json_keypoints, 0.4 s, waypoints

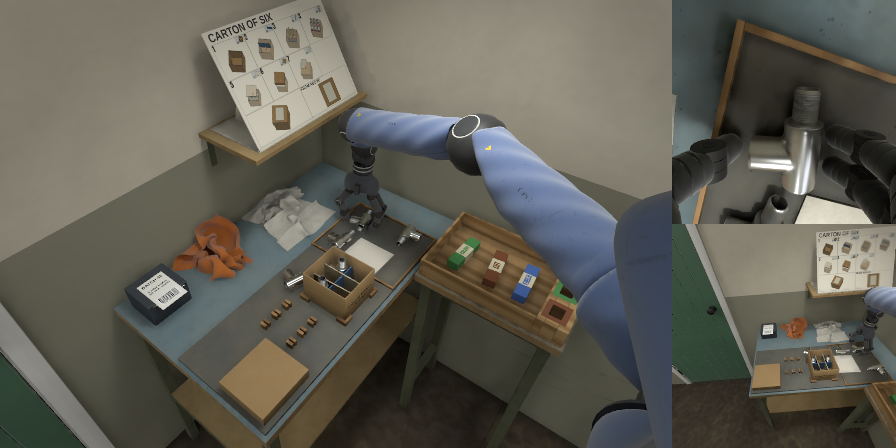R 976 -525 32, -6 7 -100, -87 -50 2, 71, tips 0 -48 176, 15 46 178, -15 46 178. Base. Camera 147 194 988, 60 -45 -67, -60 -80 0
{"arm": {"points": [983.9, -533.0, 151.2, 1016.0, -502.1, 30.8, 936.9, -547.6, 32.6], "thumb": [0.0, -47.9, 176.3], "index": [15.2, 45.6, 177.8], "middle": [-15.2, 46.2, 178.0]}, "base": [0.0, 0.0, 0.000]}

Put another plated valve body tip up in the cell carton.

{"arm": {"points": [983.7, -532.6, 149.5, 1007.0, -506.8, 29.4, 945.9, -541.8, 30.7], "thumb": [0.0, -35.9, 176.3], "index": [15.2, 33.7, 177.8], "middle": [-15.2, 34.2, 178.0]}}
